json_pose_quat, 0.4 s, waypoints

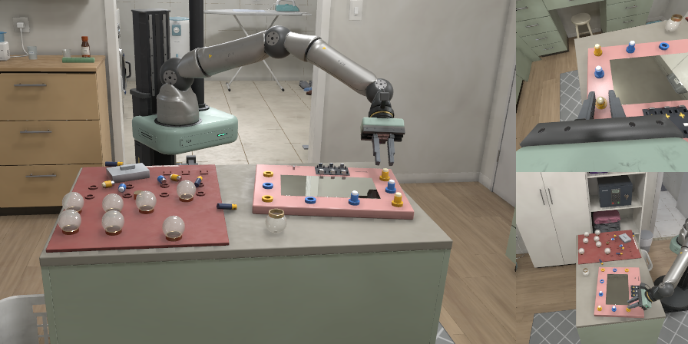R 810 162 77, 57 -50 -65, -66 -75 1, 24. Base. Camera 1679 -989 563, -72 60 -35, 63 78 3
{"arm": {"position": [0.810, 0.162, 0.077], "rotation": [0.149, 0.851, -0.317, 0.392], "gripper": 0.024}, "base": [0.000, 0.000, 0.000]}

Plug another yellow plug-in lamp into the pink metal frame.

{"arm": {"position": [0.800, 0.033, 0.100], "rotation": [0.176, 0.863, -0.377, 0.285], "gripper": 0.025}}
